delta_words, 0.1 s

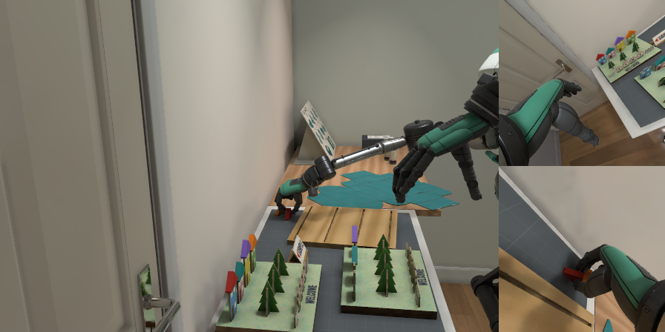R 109 585 1623, -5 93 37, -95 -16 26, 19, tips 15 30 124, 24 63 126, 7 64 125, -10 40 66, -21 39 60. L 297 261 778, 1 100 -1, 98 -1 -19, 96, tips 15 12 123, 21 -106 124, 4 -106 125, -13 -107 122, -28 -104 102. Base. Camera 621, -1 25 97, 100 4 0

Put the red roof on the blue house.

R down 5 tipaway 0 close 8t500504500i500494500m500495500r500500500l500500500 L right 0 B500500500
